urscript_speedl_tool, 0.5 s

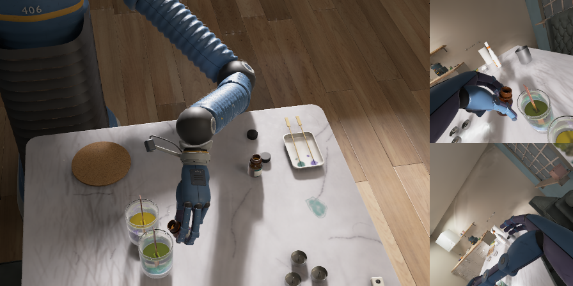R -493 886 856, 97 -9 -21, -21 -1 -98, 116, tips 15 -27 139, 23 111 142, 6 111 142, -11 111 137. L -53 1116 769, -21 93 -31, -27 25 93, 40, tips 15 -16 145, 24 -71 142, 6 -72 142, -9 -36 58. Camera 1243, 2 73 68, 100 -2 0

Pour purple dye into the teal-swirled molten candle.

speedl(in_tool([0.000, 0.000, -0.001, 0.00, 0.00, 0.00]), a=5) # right
rq_move(0) # right
set_thumb([0.000, 0.000, 0.000]) # right
set_index([0.000, 0.000, 0.000]) # right
set_middle([0.000, 0.000, 0.000]) # right
set_ring([0.000, 0.000, 0.000]) # right
speedl(in_tool([0.000, 0.002, 0.002, 0.01, -0.06, 0.03]), a=5) # left
rq_move(201) # left
set_thumb([0.000, 0.000, 0.000]) # left
set_index([0.000, 0.000, 0.000]) # left
set_middle([0.000, 0.000, 0.000]) # left
set_ring([0.000, 0.000, 0.000]) # left
